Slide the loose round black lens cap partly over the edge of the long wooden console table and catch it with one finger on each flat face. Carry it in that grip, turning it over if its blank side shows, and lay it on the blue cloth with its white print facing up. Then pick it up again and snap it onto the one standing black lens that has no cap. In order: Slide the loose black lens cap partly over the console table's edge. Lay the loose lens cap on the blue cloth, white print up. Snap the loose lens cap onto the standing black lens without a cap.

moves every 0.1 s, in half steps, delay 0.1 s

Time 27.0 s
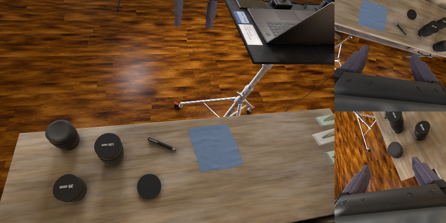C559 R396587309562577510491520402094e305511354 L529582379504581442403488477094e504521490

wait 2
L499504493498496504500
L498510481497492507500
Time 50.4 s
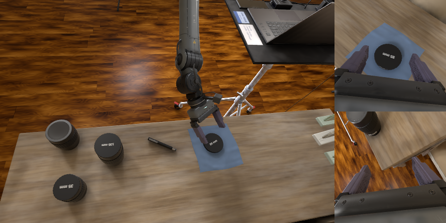C559 R379636302557582505483517403094e297556355 L562652322554559439426499433093e525567429

L517532479
L516532481
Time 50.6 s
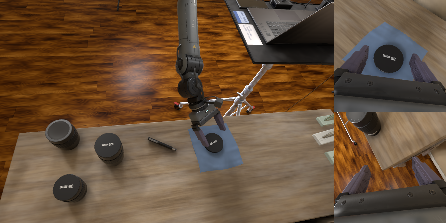C559 R379636302557582505483517403094e297556355 L564656319554558440426500433093e523570426

L513528486
L508524493
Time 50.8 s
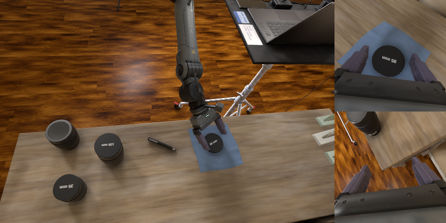C559 R379636302557582505483517403094e297556355 L566659317554559440425500433093e520572422

L504514497
hold
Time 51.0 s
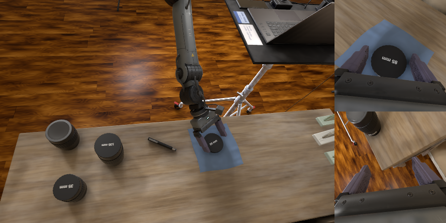C559 R379636302557582505483517403094e297556355 L567662317554558440426500433093e517574419

L500500500
L500500500500500500460
L500500500500500500460
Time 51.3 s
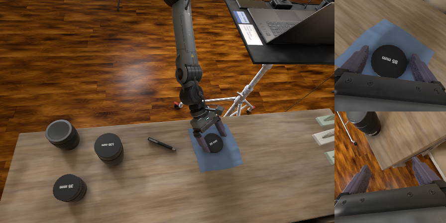C559 R379636302557582505483517403094e297556355 L567662317554558440425500433093e517574419

L500500500500500500460
hold
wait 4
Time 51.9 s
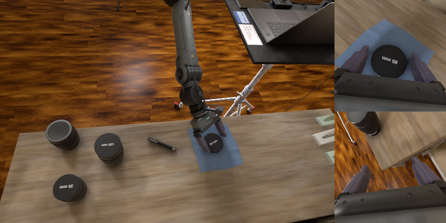C559 R379636302557582505483517403094e297556355 L567662317554558440426500433093e517574419

L500500500500500500460
L500500500500500500490
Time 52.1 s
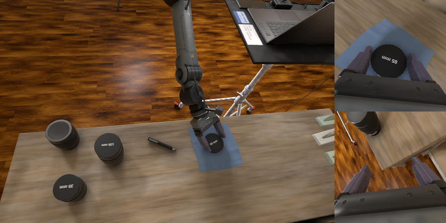C559 R379636302557582505483517403094e297556355 L567662317554558440426500433079e517574419

L500496500500500500490
L498482499500500500490
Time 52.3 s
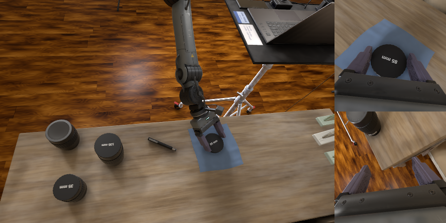C559 R379636302557582505483517403094e297556355 L567662317554558440425500433079e517574419

L496466500
L487452500
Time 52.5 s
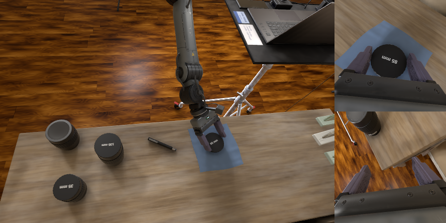C559 R379636302557582505483517403094e297556355 L566659317554558440425500433079e518573420

L476446499
L472452498
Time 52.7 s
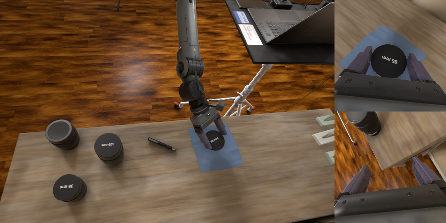C559 R379636302557582505483517403094e297556355 L564653317554558440426500433079e522571423

L477462498
L487480498
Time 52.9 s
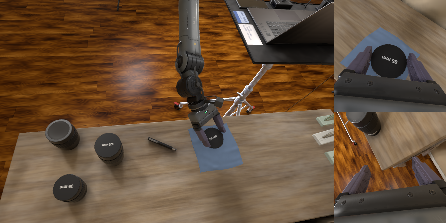C559 R379636302557582505483517403094e297556355 L561648317554558440426500433079e524568425

hold
hold
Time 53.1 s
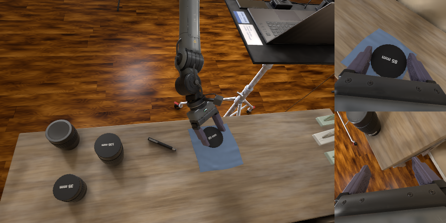C559 R379636302557582505483517403094e297556355 L560647316554558440426500433079e525567426

L479498501500504500500
L454494502500510500500
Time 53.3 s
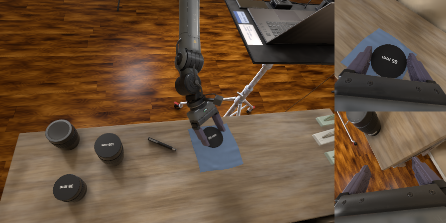C559 R379636302557582505483517403094e297556355 L560647316554558439425500434079e525567426

L428492507500516500500
L407488509500520500500
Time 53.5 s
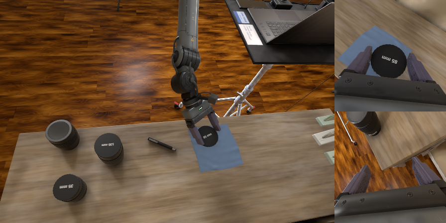C559 R379636302557582505483517403094e297556355 L553646317551558437422500437079e526566428

L397488511500522500500
L395486511500522500500
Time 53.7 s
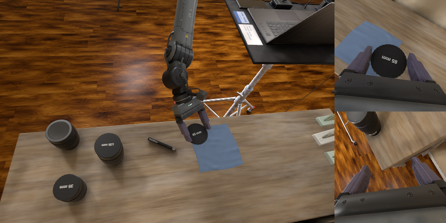C559 R379636302557582505483517403094e297556355 L542644318546559433417500444079e527565430

L393486511500522500500
L391486510500522500500
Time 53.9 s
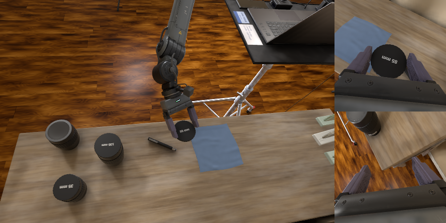C559 R379636302557582505483517403094e297556355 L530643320540559429413500451079e528564432

L393488511500524500500
L395488511500524500500
